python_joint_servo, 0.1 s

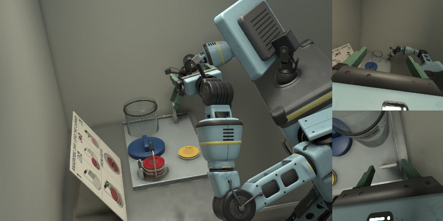R joints 61 96 -46 96 -84 50 -5, 470 -595 104, 45 5 -89, 11 -99 0, 76. L joints 99 25 -25 122 -95 63 18, 427 19 512, 26 -96 -7, -96 -27 7, 110. Torso joints 400. Base. Camera 526 1376 1098, -1 -89 -46, -99 6 -10
right.servo_j([1.060, 1.677, -0.802, 1.681, -1.462, 0.877, -0.090])
right.gripper.move(0.076)
left.servo_j([1.736, 0.437, -0.432, 2.122, -1.665, 1.106, 0.309])
left.gripper.move(0.110)
torso.move(0.400)
base.move(0.000, 0.000, 0.000)

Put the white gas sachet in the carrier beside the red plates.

right.servo_j([1.041, 1.667, -0.820, 1.681, -1.477, 0.839, -0.084])
